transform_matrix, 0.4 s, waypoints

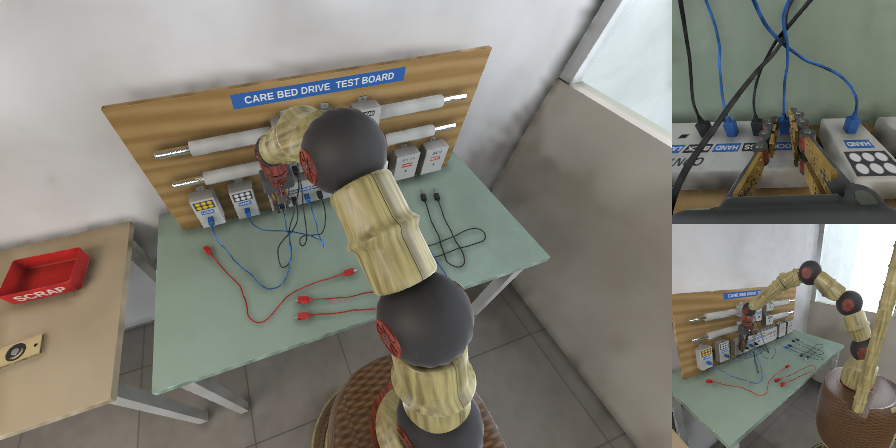R 732 122 905, 23 0 -97, -1 100 0, 17. Base. Head -19 52. Camera 42 167 1648, 58 -20 -79, -32 -95 0
matrix: -0.973 -0.006 0.229 0.732 -0.006 1.000 -0.002 0.122 -0.229 -0.003 -0.973 0.905; gripper: 0.017
base: 0.000 0.000 0.000
head: -0.331 0.907

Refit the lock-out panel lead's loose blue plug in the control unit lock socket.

matrix: -0.969 -0.004 0.247 0.741 -0.005 1.000 -0.002 0.123 -0.247 -0.003 -0.969 0.905; gripper: 0.000
head: -0.332 0.907
